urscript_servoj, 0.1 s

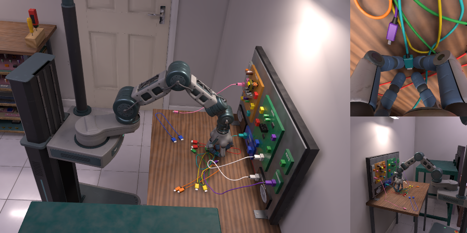R joints -30 24 44 92 -10 40 -96, 649 178 21, 6 14 -99, -32 94 11, 23, tips 0 -22 156, 23 0 156, 0 20 155, -21 0 155. Torso joints 581. Base. Camera 528 -918 1068, -9 78 -62, 98 18 9
servoj([-0.5246, 0.4198, 0.7597, 1.6054, -0.1752, 0.6912, -1.6708])
rq_move(218)
set_thumb([0.000, -0.022, 0.156])
set_index([0.023, 0.000, 0.156])
set_middle([0.000, 0.020, 0.155])
set_ring([-0.021, 0.000, 0.155])
set_torso([0.581])
set_base([0.000, 0.000, 0.0000])

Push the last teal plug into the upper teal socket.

servoj([-0.5268, 0.4303, 0.7535, 1.6209, -0.1833, 0.6646, -1.6549])
rq_move(255)
set_thumb([0.000, -0.004, 0.147])
set_index([-0.004, 0.000, 0.141])
set_middle([0.000, -0.005, 0.141])
set_ring([0.004, 0.000, 0.141])
set_base([0.000, 0.000, 0.0002])
